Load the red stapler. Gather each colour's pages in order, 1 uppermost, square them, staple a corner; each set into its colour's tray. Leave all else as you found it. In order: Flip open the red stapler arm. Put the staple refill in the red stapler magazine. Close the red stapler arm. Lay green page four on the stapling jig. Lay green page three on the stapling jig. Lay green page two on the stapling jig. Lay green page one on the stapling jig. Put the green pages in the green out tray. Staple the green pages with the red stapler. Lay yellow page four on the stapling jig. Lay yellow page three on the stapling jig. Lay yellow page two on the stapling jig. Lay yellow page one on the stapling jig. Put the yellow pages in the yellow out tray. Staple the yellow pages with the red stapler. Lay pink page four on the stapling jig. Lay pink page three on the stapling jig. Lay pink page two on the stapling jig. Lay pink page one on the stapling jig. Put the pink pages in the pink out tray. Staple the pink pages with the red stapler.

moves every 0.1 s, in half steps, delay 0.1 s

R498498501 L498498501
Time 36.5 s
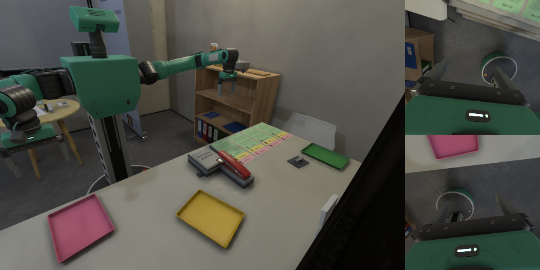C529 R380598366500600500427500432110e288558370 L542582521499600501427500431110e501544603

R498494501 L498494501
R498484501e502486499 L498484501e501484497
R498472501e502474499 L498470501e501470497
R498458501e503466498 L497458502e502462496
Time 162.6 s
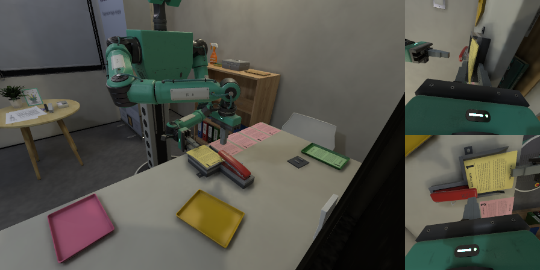C529 R526597407500600500437500578000e434548414 L501620426563505423496600504026e512618550

hold
hold
hold
hold
R502526499498502501500
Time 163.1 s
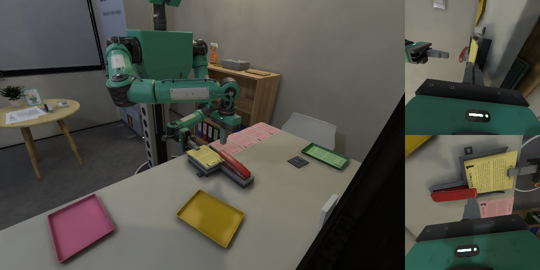C529 R526597407500600500437500578000e434548414 L502620425563505423496600504003e513617549

R503552498e509518508
R502558499e505520509
R500548500
R499544503
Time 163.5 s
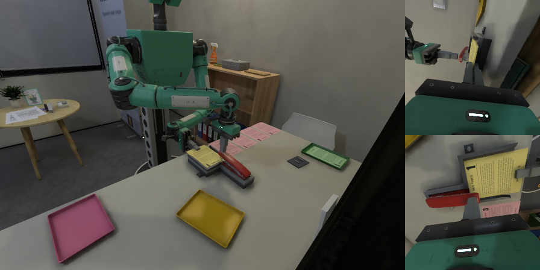C529 R527608406499600500438500578000e435551415 L502620425563505423496600504003e513617549

R501542502
R501542502
R503552501
R502550499 L498502501500500500500
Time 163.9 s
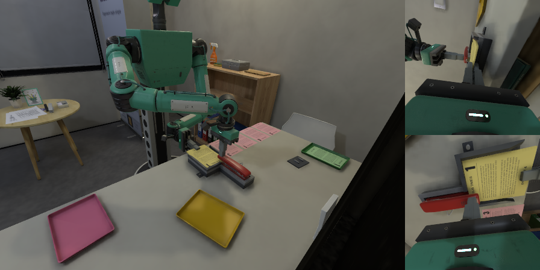C529 R527612406501600499438501578000e435554416 L502619425563505423497600504003e513617549

hold
hold
hold
R502540499
R502530499
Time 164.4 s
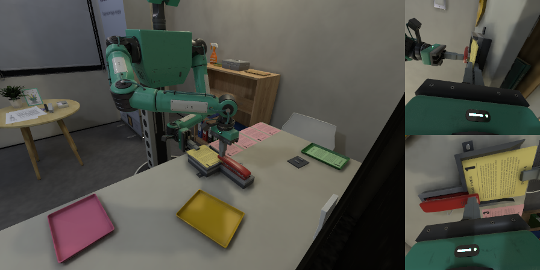C529 R527612406501600500438501578000e435555416 L502620425563505423497600504003e513617548

R502508499
R503482501e500486496 L499498503
R501458502e499472491 L493496511501500502500
R500434504 L483494523504500502500
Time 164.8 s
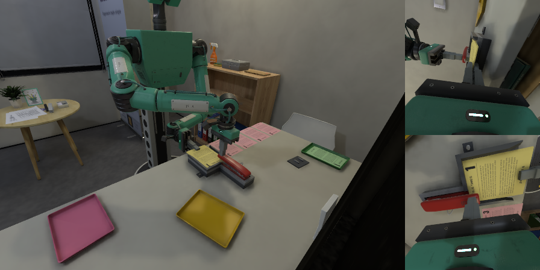C529 R527610406499600500438499578000e435553416 L502620425563505423497600504003e513617549

R497434506 L467486542
R495450507 L456474555
R498474504 L457450554495500496500
R501492502 L464432546492500493500
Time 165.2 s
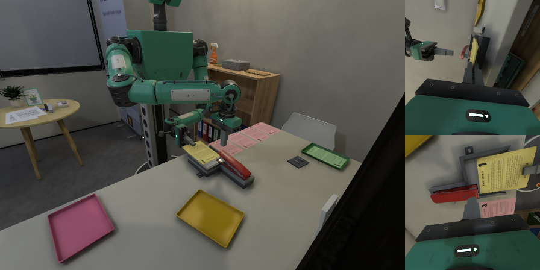C529 R527597406500600499438500578000e434547414 L494616435563507423496600506003e510620556

L475432533492500493500
L486446520493500495500e504498495
L494470510
hold
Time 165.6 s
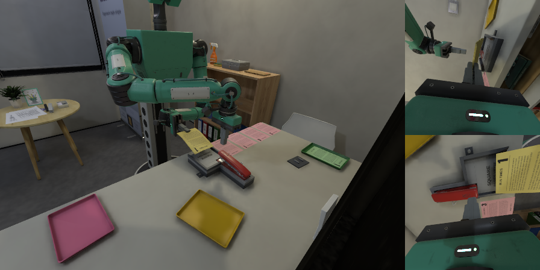C529 R527597406500600500438500578000e435547414 L489604440563501422499600501003e509620556

hold
hold
hold
hold
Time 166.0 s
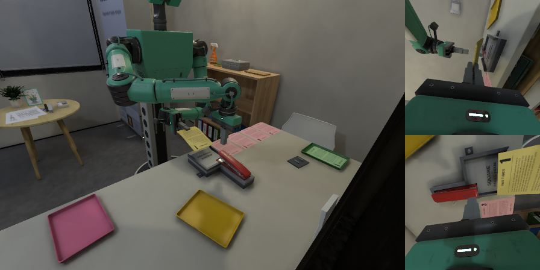C529 R527597406500600500438500578000e435547414 L489603441563500422500600500003e510620556

hold
L498498501
hold
hold
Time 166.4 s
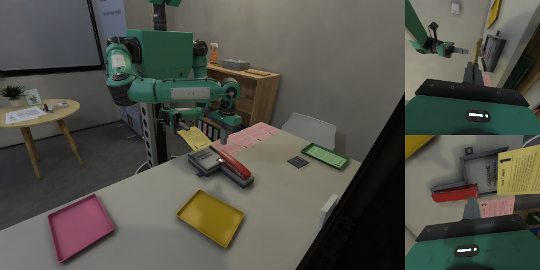C529 R527597406500600500438500578000e435547414 L489603440563500422500600500003e509620556

hold
R497486502 L511484503501496502500
R488470500 L527466503504490502500
R472456495 L549450497506484506500
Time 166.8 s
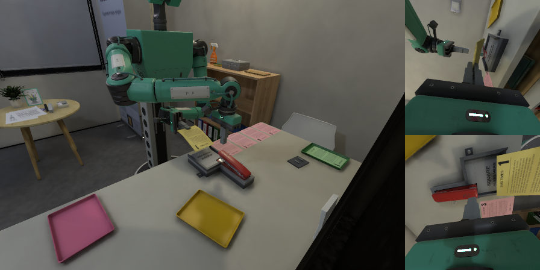C529 R526594406500600500438500578000e433546413 L492599440566502424499600501003e509620555

R454448492 L571444491507480508500
R430452490 L591456478508480509500
R408460488e413486474 L608472463508480509500e523478452
R395468486e404488477 L615484455507480508500
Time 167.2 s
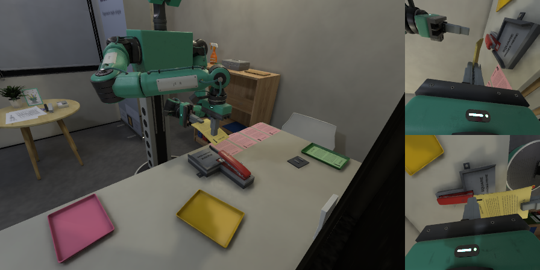C529 R514585404500600499438501578000e424543410 L508591436574510434492599506003e509618550

R391470487e398490483 L616490457507482508500
R393470490503498501500e399492489 L589496467506486506500
R400472491e406488494 L560496479503490505500
R423478494 L530496492
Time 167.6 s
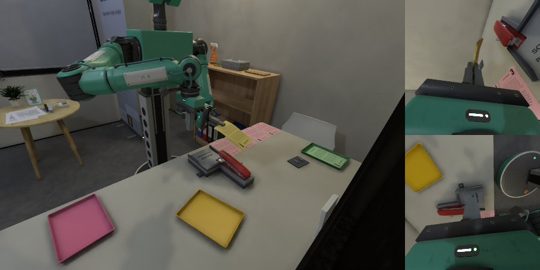C529 R490579401501600500437501578000e402541406 L530589427581517444486599510003e515613540

R450484497
R477492500
R495498503
hold
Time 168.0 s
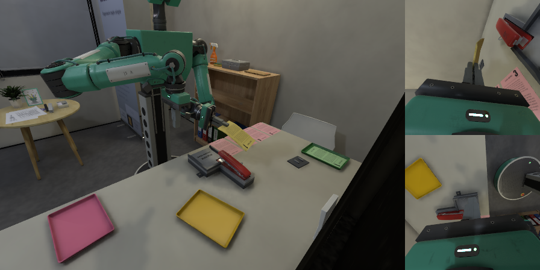C529 R481576400500600500437500578000e390539406 L533589426582518445485598510003e516612538

hold
hold
B500498500
B503492500
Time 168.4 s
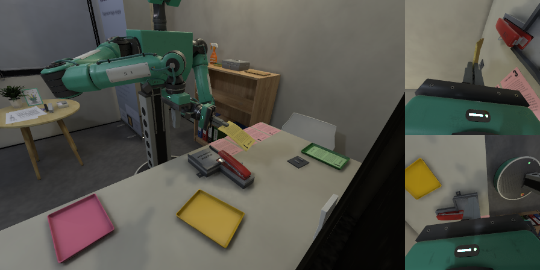C529 R481576400500600500437500578000e390539406 L532589426582517445485598510003e516612538

B507481500
B510470500
B513459501
B516451501
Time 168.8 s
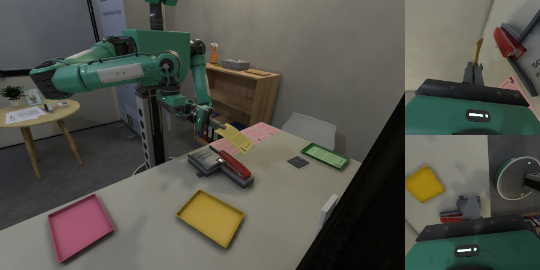C529 R474576389500600500437500578000e383539394 L526589415582518445485598509003e508612527

B519446500
B520442500
B520440501
B520441501
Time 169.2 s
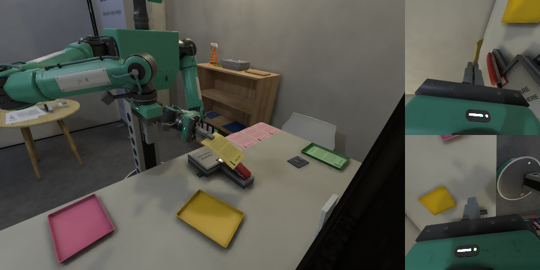C529 R460577366500600500437500578000e369539372 L511589392582518445485598510003e494612505

B520443500
B518447500
B515455500
B512463500
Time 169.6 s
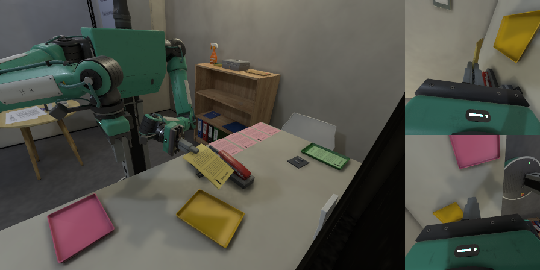C529 R448577347500600501437500578000e359539355 L499589373582518446485598510003e484612488

B509474500
B505484500
hold
hold
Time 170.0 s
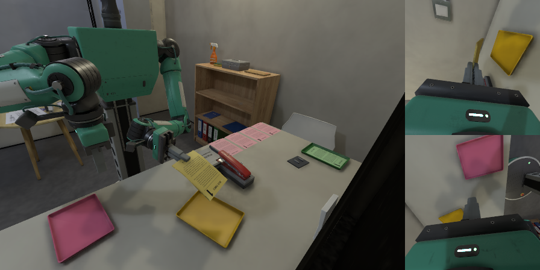C529 R442577338500600500437500577000e352539344 L494589364582518446485598510003e477612477

B500500500
hold
hold
hold
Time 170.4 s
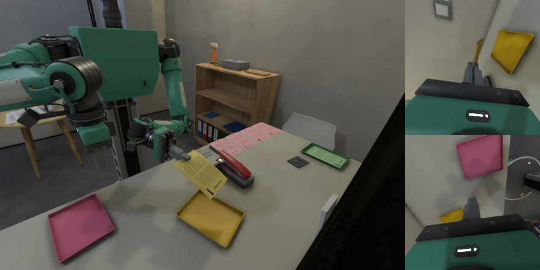C529 R442576338500600500437500578000e352539344 L494589364582517445485598509003e477612477

hold
L505512497
L510532485501500502500
L516554468502502503500
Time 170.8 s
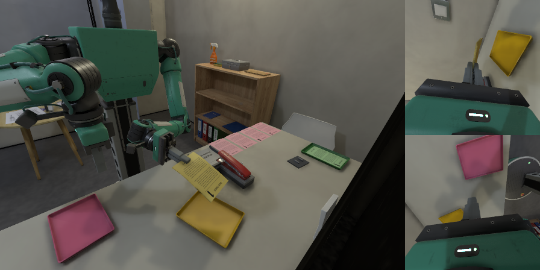C529 R442576338500600500437500578000e352539344 L494591363582518446485598510003e477612477

L520570459504502507500
L525578460506502510500
L527576466511502515500
L526566478515500522500
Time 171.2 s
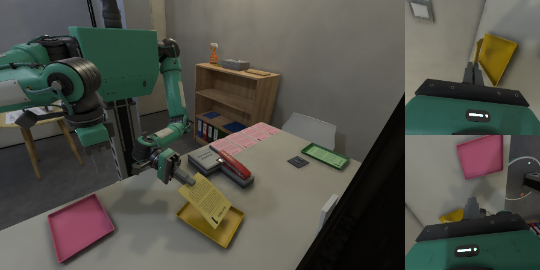C529 R442577338500600500437500578000e352539344 L499607354580525446480597514003e476611474

L520554486516500528500
L514542492520502530500
L510530497519500528500
L504516500514500524500
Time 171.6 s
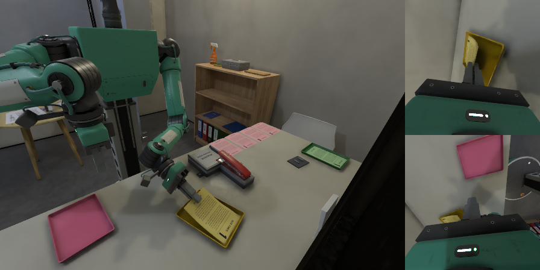C529 R442576338500600500437500578000e352539344 L503619350573547451461588527003e474609470

L503508501509500516500
L502502503507500508500
hold
hold
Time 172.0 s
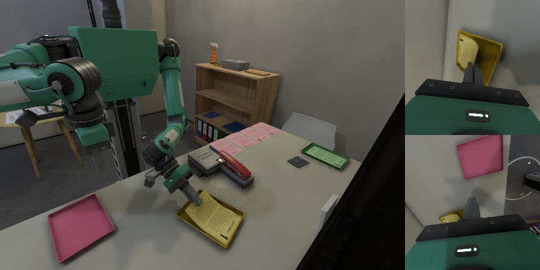C529 R442576338500600500437500578000e352539344 L504621350568558454452582533003e473607467

hold
L501498502498500501511
hold
hold
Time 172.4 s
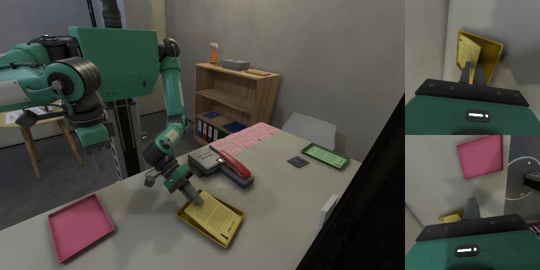C529 R442576338500600500437500578000e352539344 L504621350567558454452582532014e473607467

hold
L492494509
L476490518
L460470527498500497500
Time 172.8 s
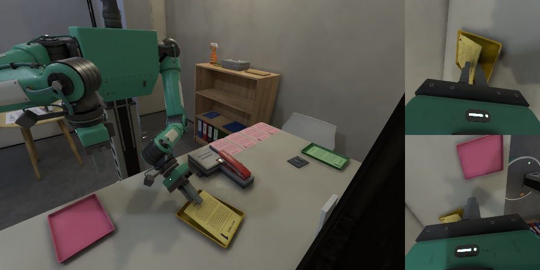C529 R442577338500600500437500578000e352539344 L503620351567558454452582532014e473607467

L446442538496500493500
L444414539494500490500e489508509
L453388534488498484500e502498496
L467390526488498484500e529486486
